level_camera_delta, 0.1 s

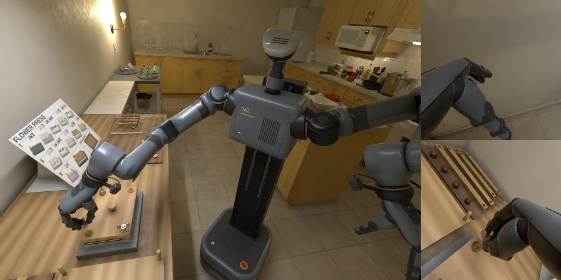R -340 550 372, 0 100 0, -83 0 -56, 7, tips 17 34 123, 25 60 125, 6 55 124, -13 42 57. L 444 432 251, 0 100 1, -42 -1 91, 96, tips 17 13 122, 29 -106 123, 6 -107 125, -18 -107 121. Camera 1548, 4 53 85, 100 -8 0

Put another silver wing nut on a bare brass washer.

R500507501500500500493t501509497i499493498m500496497r500499501 L500500500
